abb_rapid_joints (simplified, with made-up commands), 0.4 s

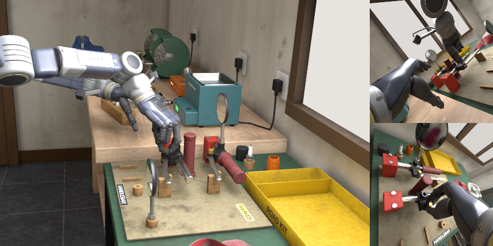R joints -53 61 69 39 -94 -70 81, 595 -11 94, 1 -1 -100, 59 -81 2, 5, tips 15 36 124, 24 55 125, 6 57 125, -10 43 56, -22 42 51. L joints 44 42 -62 45 -50 59 74, 612 164 125, 39 -59 -71, -39 59 -71, 96, tips 15 12 123, 21 -106 124, 4 -106 125, -13 -107 122, -28 -104 102. Torso joints 718. Base. Camera 110 -1009 544, 45 83 -32, 89 -46 4
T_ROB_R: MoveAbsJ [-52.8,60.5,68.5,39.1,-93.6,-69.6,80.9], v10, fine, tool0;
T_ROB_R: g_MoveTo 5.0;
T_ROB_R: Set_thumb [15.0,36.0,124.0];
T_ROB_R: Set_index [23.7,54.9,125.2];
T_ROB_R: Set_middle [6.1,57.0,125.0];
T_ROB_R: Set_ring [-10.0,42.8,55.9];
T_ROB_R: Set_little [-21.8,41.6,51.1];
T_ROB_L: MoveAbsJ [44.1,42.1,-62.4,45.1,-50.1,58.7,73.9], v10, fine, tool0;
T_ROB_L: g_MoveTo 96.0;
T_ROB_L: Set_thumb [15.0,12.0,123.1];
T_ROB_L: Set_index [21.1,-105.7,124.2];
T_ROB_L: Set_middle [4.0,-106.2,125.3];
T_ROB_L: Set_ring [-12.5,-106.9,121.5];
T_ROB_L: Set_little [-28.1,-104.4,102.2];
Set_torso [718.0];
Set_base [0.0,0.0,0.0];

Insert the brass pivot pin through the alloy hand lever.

T_ROB_R: MoveAbsJ [-52.4,60.2,68.3,38.1,-93.5,-69.2,81.6], v20, fine, tool0;
T_ROB_R: g_MoveTo 0.0;
T_ROB_R: Set_thumb [16.7,46.0,120.8];
T_ROB_R: Set_index [23.0,50.0,123.4];
T_ROB_R: Set_middle [6.0,51.4,122.7];
T_ROB_R: Set_ring [-10.3,42.2,56.1];
T_ROB_R: Set_little [-21.4,41.6,51.0];
Set_base [0.1,0.1,0.0];
